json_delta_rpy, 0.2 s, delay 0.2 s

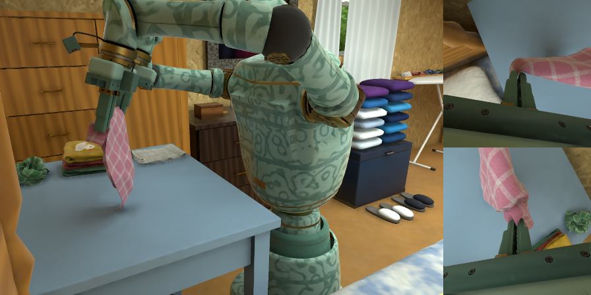R 573 -36 1051, 40 5 -92, 81 -48 33, 3. L 648 136 1059, 31 -1 -95, -57 -80 -18, 3. Base. Camera 757 789 1204, -48 -83 -30, -87 50 -1

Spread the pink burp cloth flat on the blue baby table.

{"right": {"position": {"x": 21.5, "y": 4.6, "z": 12.8}, "rotation": {"roll": -1.4, "pitch": -1.1, "yaw": 5.2}, "grip": 0.00}, "left": {"position": {"x": 8.7, "y": 8.0, "z": 14.3}, "rotation": {"roll": -2.1, "pitch": -1.2, "yaw": 6.0}, "grip": 0.04}}
